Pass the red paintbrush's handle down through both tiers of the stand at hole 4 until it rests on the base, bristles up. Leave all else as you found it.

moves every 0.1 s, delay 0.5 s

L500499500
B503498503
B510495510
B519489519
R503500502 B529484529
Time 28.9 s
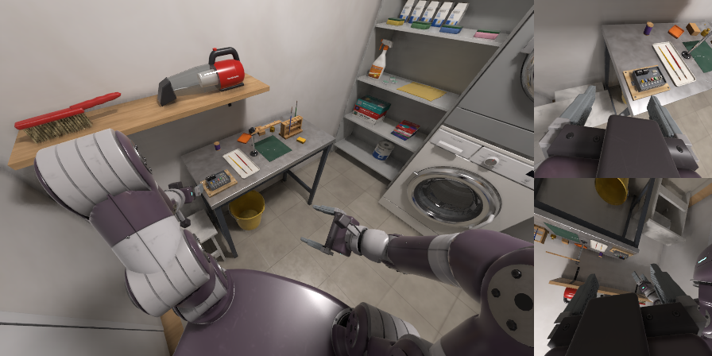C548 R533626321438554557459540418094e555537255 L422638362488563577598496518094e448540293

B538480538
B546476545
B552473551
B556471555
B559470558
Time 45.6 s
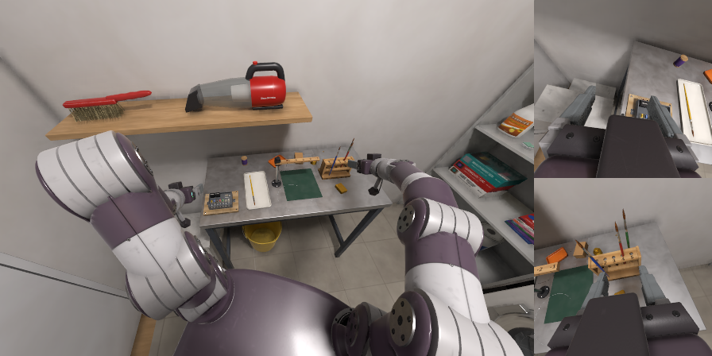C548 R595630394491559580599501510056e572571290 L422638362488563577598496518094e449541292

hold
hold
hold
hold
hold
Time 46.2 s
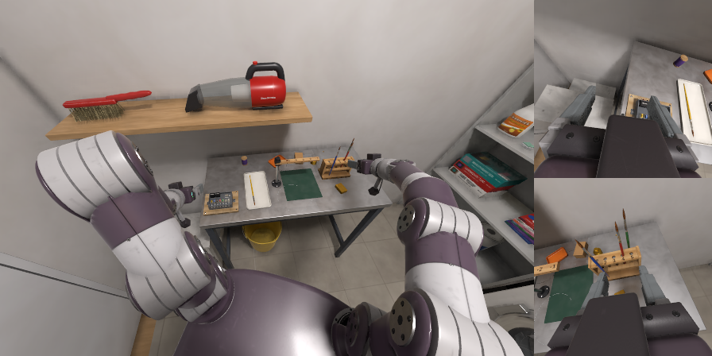C548 R595630394491559580599501510056e572571290 L422638362488563577598496518094e449541292

done
